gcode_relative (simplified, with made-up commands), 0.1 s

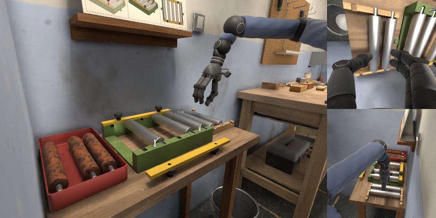R 651 -307 117, 15 30 -94, 30 89 33, 46, tips 0 -35 177, 15 33 178, -15 34 178. Base. Camera 392 474 298, 51 -82 -27, -84 -53 2

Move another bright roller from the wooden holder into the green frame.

G91 G1 X-1.4 Y-4.6 Z-7.9 A0.1 B0.0 C0.0 S46.2
